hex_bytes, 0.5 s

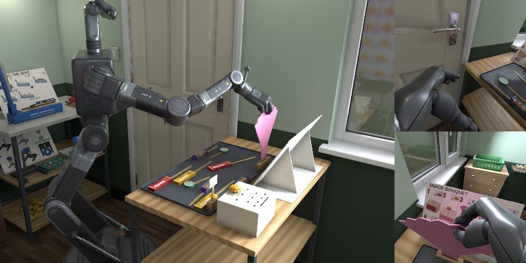R 322 489 1593, 35 84 40, 82 -7 -57, 0, tips 15 38 124, 24 51 125, 6 52 124, -10 42 56, -22 42 51. L -121 649 1943, 53 71 -47, -73 10 -67, 96, tips 15 12 123, 21 -106 124, 4 -106 125, -13 -107 122, -28 -104 102. Base. Camera 789, 1 35 94, 100 -2 0

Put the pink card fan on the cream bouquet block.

51294852F7F17F9818FFB800800800800800800800800800800800800800800800802801801800800800000800800800800800800800800800800800800800800800800800800
